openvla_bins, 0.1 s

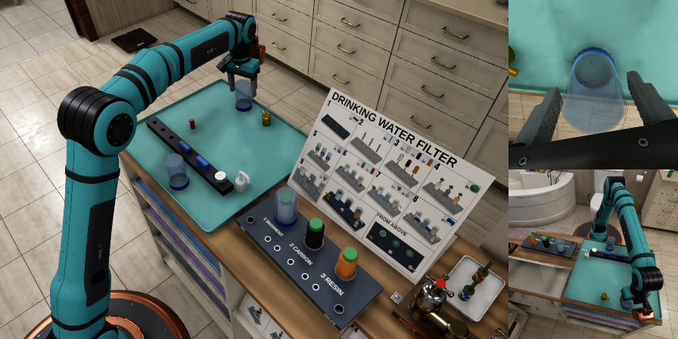R -38 -267 1281, 3 67 74, -88 -33 33, 71. Camera 844, -3 -67 -74

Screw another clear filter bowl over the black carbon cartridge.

128 128 127 128 128 128 41
